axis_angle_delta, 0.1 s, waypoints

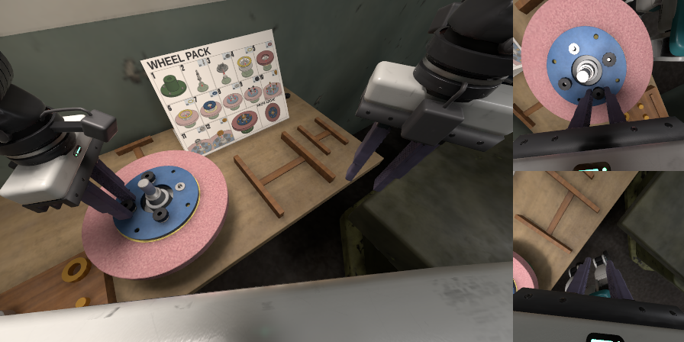R 300 -210 222, 0 0 -100, -54 -84 0, 35. L 324 237 149, 0 0 -100, -99 -11 0, 26. Base. Head -5 54. Camera 143 -7 481, 58 -6 -81, -9 -100 0

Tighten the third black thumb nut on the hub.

right position: 0.0 0.0 0.0; rotation: -0.54 0.49 -0.69 0.5
left position: 0.0 0.0 0.0; rotation: 0.13 0.11 -0.98 0.7; gripper: 0.0
base: 0.0 0.0 0.0
head: -0.8 -0.1
